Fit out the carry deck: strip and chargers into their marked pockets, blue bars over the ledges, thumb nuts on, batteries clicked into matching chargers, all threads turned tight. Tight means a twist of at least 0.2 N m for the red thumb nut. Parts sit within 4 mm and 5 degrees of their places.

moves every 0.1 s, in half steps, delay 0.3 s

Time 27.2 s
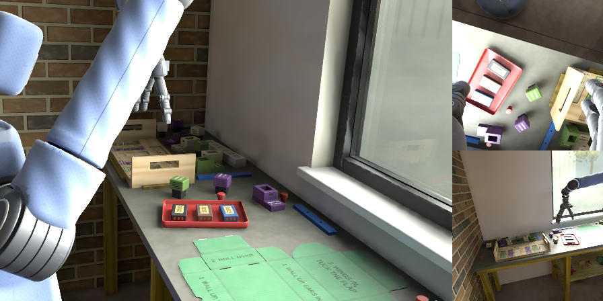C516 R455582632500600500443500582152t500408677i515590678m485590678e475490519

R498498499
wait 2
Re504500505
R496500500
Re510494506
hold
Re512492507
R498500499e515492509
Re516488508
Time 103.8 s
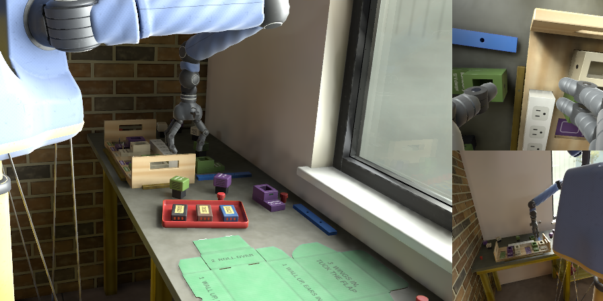C516 R476634714500600499410500457083t500446676i515552678m485553678e536500640

R531500526501498498500
R512498512
hold
hold
hold
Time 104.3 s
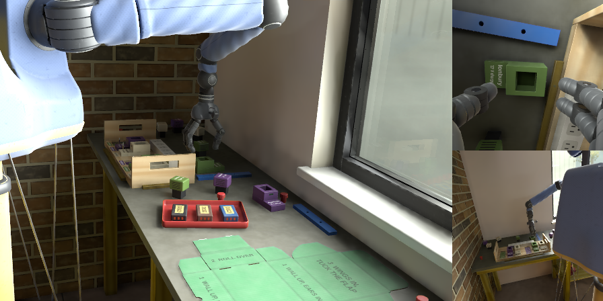C516 R492635727500600499411499454083t500446676i515552678m485553678e535500641

hold
R498514499
R498530499
R498540499
R497540501e499526509
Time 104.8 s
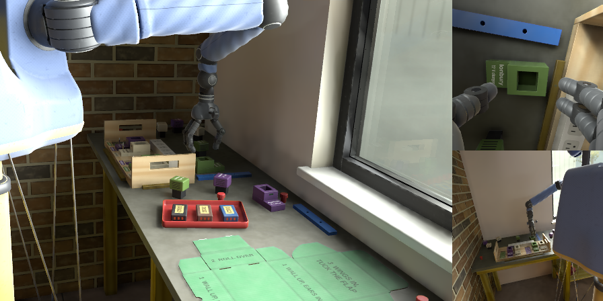C516 R492636728500600500411500454083t500446676i515552678m485553678e535500641

R497534498e500520507
R496522500
R496514500
R497514498
hold
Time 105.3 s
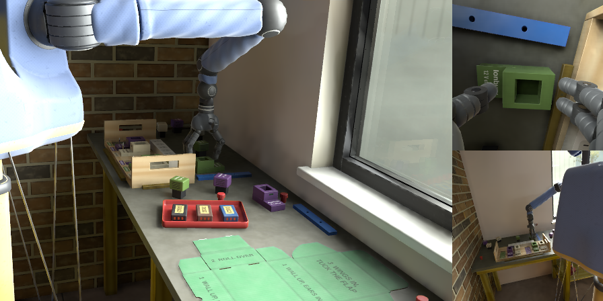C516 R492646727500600499411500454083t500446676i515552678m485553678e535506644

hold
hold
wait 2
Rt500505500i500495500m500495500
Rt500512500i500489500m500488500
Rt500508500i500494500m500494500
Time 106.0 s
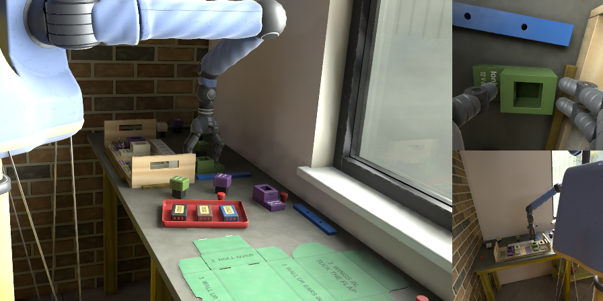C516 R492649727500600500411500454083t500446676i515552678m485553678e535508644

Rt500502500
Rt500505500i500496500m500496500
Rt500517497i500487498m500487498
Rt500528493i500478496m500478496
Rt500530492i500477496m500477496
R498494499t500531492i500475496m500476496
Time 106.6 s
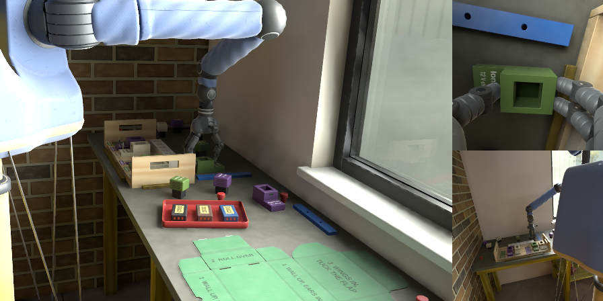C516 R492649727500600500411500454070t500453676i515546678m485546678e535508644

R498476499t500529493i500476496
R496452500t500528493i500477496m500478496
R493424503500496500500t500527493i500478496
R490412505500490500500t500526494i500479496m500479496e499450490
R478428513500480500500m500480496
R468456523500470500500i500480496
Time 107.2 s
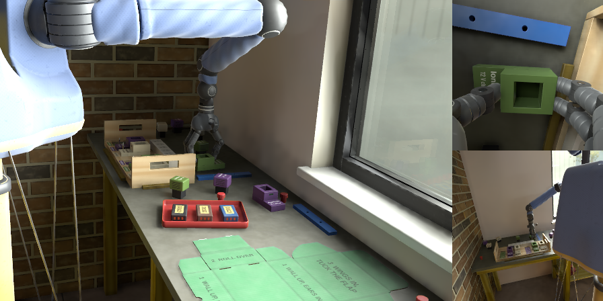C516 R492644728500600500411500454066t500456676i515544678m485544678e535505643

R464478529500464500500
R464484529501464498500
R465488528501464498500
R464488525500464500500e480490537
R464490525500466500500e480490537
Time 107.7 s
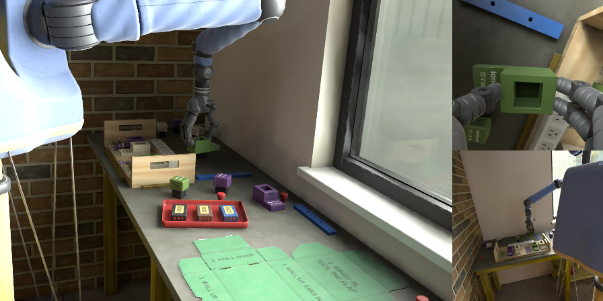C516 R486629732499600500423500436066t500456676i515544678m485544678e532496646

R463492527500464500500e476490539
R463496527500464500500
R463494527503464499500
R464492525503464499500
R464494525500466500500t500525495m500480497
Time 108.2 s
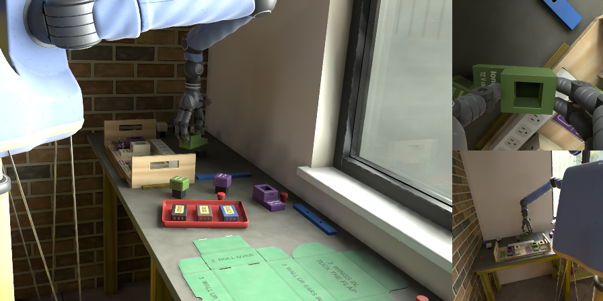C516 R477627740500600500450500413066t500456676i515544678m485544678e526492657

R463494527500466500500
R463494527503464499500
R463494527503464499500e471490536
R464494525500464500500
R464492525500464500500
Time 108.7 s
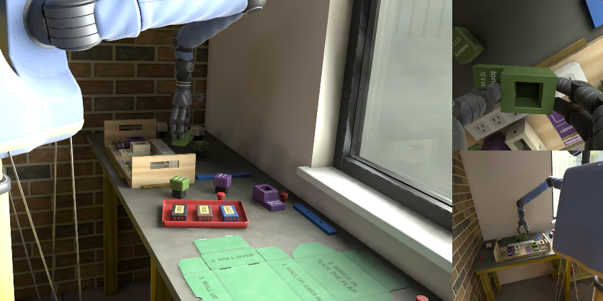C516 R467627747500600500482500402066t500456676i515544678m485544678e520490667

R464494525502464501500m500481497
R463494527503464499500i500481497
R463494527501464498500t500524495
R465494528500466500500
R463494527500466500500
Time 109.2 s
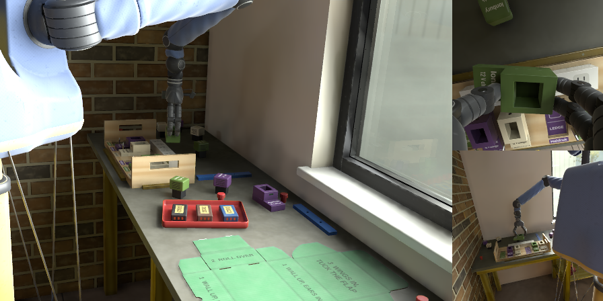C516 R458626755499600500518500402066t500456676i515544678m485544678e512487676

R464494525503464499500e467490531
R464494525503464499500
R464492525500464500500
R464494525500464500500
R463494527502464501500
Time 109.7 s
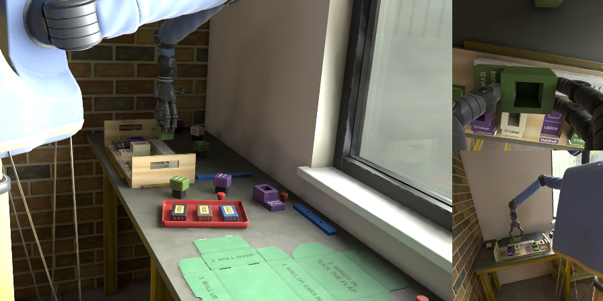C516 R449626762500600500547500412066t500456676i515544678m485544678e503484685

R465494528503464499500
R463494527501464498500
R464494525500464500500
R464494525500466500500
R463494527502466501500
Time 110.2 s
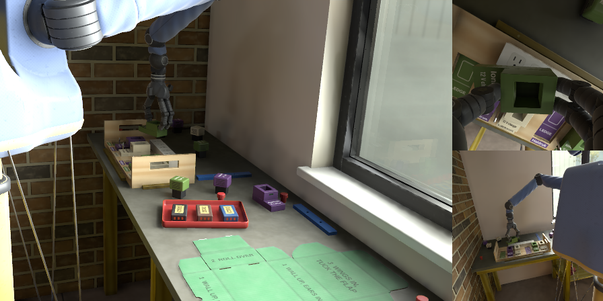C516 R439625770500600501577501436066t500456676i515544678m485544678e493481693

R463494527502464501500e458490526
R464494525501464498500
R463494527501464498500
R463494527502464501500
R464494525502464501500
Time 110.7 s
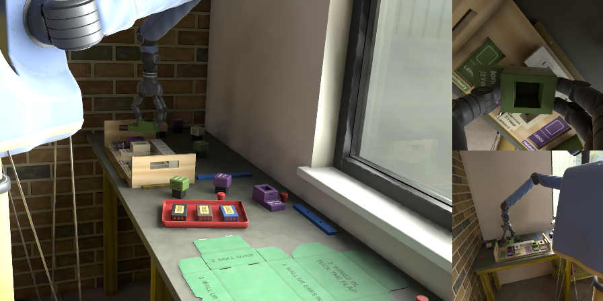C516 R430625778499600501594501466066t500456676i515544678m485544678e482479701

R466496526501464498500
R464498525501466498500
R463498527500466500500
R465500528502464501500
R464506525502464501500
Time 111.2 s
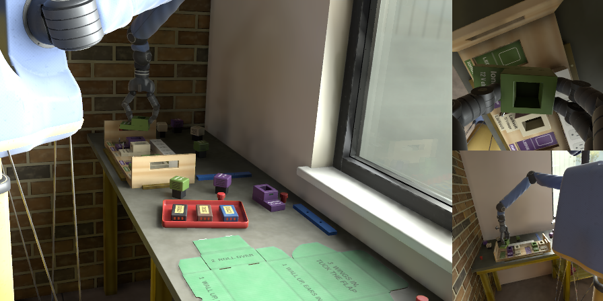C516 R420624785500600501600500501066t500456676i515544678m485544678e470476707

R471522520501472498500
R477540514501478498500e473546526
R486546508e501562517
R495540501e510556511
R501520498502500501500
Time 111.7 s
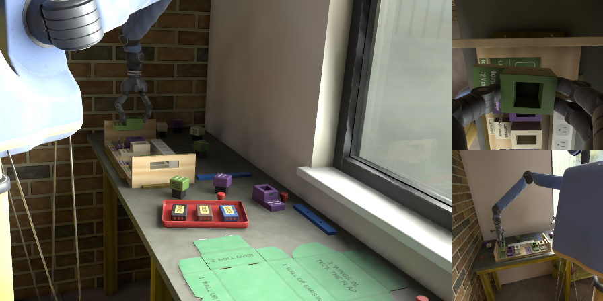C516 R412627793500600501594500533066t500456676i515544678m485544678e458477713

hold
hold
hold
R495512497499500497500
R495526497498498496500
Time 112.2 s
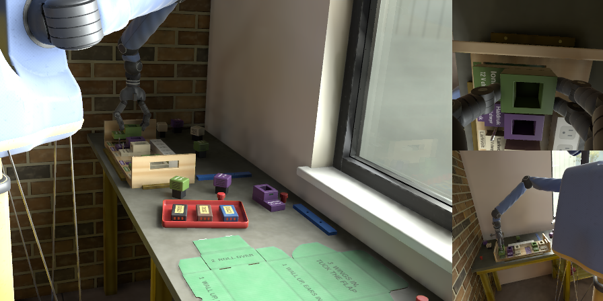C516 R410636794500600501592500538066t500456676i515544678m485544678e459486716

R494526499
R497518501498500499500
R498512499
R498510496
R497512498
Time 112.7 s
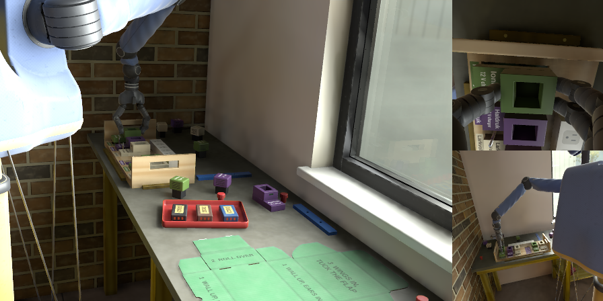C516 R410641793501600500592499539066t500456676i515544678m485544678e457489717

R497510498
R498504499
hold
hold
R498500499t500518497i500485498m500486498
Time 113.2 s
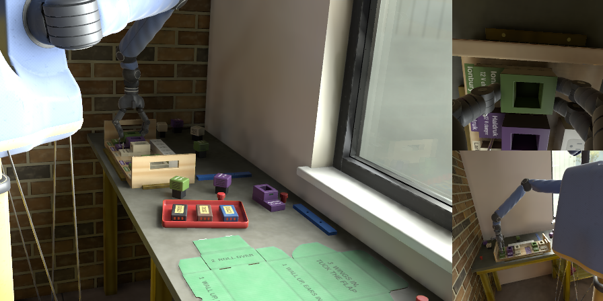C516 R410645793502600500592499539066t500456676i515544678m485544678e456492718

Rt500506499i500495499m500495499
Rt500499500i500501500m500501500
Rt500498500i500502500m500502500
Rt500497500i500503500m500503500
Rt500496500i500504500m500504500
Rt500493500i500506500m500506500
Rt500495500i500504500m500504500
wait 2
